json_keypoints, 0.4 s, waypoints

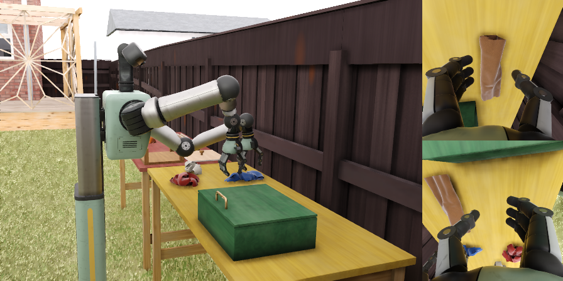R 520 -89 174, 4 0 -100, -100 -1 -5, 49, tips 0 -34 145, 23 34 147, 0 33 147, -23 33 147. L 691 89 149, 16 1 -99, 99 0 16, 71, tips 0 45 145, 23 -43 146, 0 -44 147, -23 -44 146. Base. Camera -126 -1734 634, 31 94 -18, 95 -31 1
{"right": {"points": [514.5, -89.5, 294.0, 554.4, -89.2, 175.6, 485.3, -89.5, 172.5], "thumb": [0.0, -33.7, 145.0], "index": [23.0, 33.6, 146.5], "middle": [0.0, 33.2, 146.9], "ring": [-23.0, 32.8, 146.7]}, "left": {"points": [671.4, 88.1, 267.9, 735.6, 88.9, 156.7, 645.5, 88.9, 142.1], "thumb": [0.0, 45.4, 145.0], "index": [23.0, -43.5, 146.4], "middle": [0.0, -43.5, 146.7], "ring": [-23.0, -43.9, 146.5]}, "base": [0.0, 0.0, 0.000]}

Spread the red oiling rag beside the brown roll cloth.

{"right": {"points": [461.9, -88.5, 304.5, 498.3, -87.8, 184.9, 428.5, -88.8, 184.1], "thumb": [0.0, -35.3, 145.0], "index": [23.0, 33.2, 146.3], "middle": [0.0, 32.7, 146.7], "ring": [-23.0, 33.8, 146.7]}, "left": {"points": [671.5, 88.5, 268.4, 735.0, 89.1, 156.7, 644.4, 88.9, 142.9], "thumb": [0.0, 45.9, 145.0], "index": [23.0, -43.8, 146.4], "middle": [0.0, -43.9, 146.7], "ring": [-23.0, -45.3, 146.3]}, "base": [0.1, 0.2, -0.001]}
